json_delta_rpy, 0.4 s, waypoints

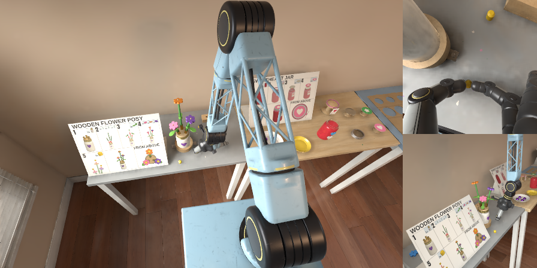R 589 92 13, 33 8 -94, 33 -94 3, 9, tips 0 -20 159, 30 123 158, 0 13 161, -30 123 158. Base. Camera 12 194 980, 57 -8 -82, -13 -99 0

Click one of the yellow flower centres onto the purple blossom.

{"arm": {"position": {"x": 0.1, "y": 0.1, "z": 4.4}, "grip": 0.00, "thumb": {"thumb_x": 0.0, "thumb_y": 6.0, "thumb_z": -3.0}, "index": {"index_x": 0.0, "index_y": -12.9, "index_z": 10.1}, "middle": {"middle_x": 0.0, "middle_y": -9.0, "middle_z": -4.2}, "ring": {"ring_x": 0.0, "ring_y": -13.0, "ring_z": 10.2}}}
